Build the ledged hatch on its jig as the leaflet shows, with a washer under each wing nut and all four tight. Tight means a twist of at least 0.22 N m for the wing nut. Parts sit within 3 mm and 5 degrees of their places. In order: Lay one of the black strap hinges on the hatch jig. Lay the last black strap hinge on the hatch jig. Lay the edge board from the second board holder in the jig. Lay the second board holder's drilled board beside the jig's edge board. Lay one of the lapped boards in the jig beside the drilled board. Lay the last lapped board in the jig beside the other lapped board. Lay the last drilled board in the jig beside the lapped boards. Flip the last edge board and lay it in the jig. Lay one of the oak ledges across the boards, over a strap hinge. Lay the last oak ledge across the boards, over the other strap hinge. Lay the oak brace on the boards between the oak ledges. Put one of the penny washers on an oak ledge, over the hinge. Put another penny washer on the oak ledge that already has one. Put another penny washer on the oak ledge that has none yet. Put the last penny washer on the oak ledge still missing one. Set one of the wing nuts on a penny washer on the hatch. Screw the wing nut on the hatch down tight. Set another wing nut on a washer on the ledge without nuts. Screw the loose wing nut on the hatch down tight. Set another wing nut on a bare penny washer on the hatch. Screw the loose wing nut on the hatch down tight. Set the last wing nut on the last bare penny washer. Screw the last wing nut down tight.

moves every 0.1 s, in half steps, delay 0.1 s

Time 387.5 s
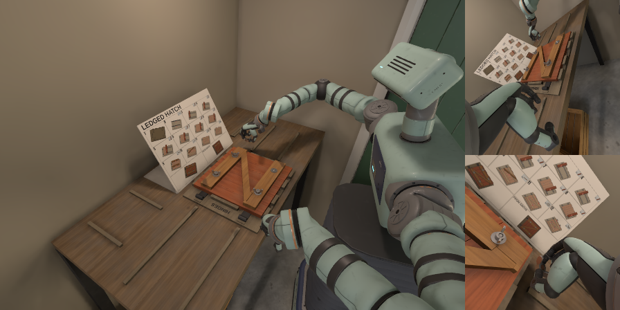C537 R522658484499600500416499554005t515526590i515549592m505538553e604605511 L530648348500600500538500408027t513488591i513433591m506463562e570585263

R520498472500464500500
R520496470500464500500t500503499m500500502
R520496470498464498500i500497499
R518496470498464498500
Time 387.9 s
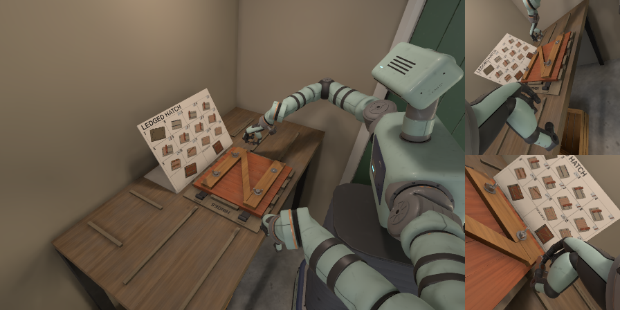C537 R526658477499600500404499529005t515526590i516549592m505538554e609605513 L530648348500600500538500408027t513488591i513433591m506463562e570585263

R518496472500464500500t500504498i500496498
R520498472500464500500
R520498472498464500500t501503499i501497498
R518496472498464500500m500499501e508492503
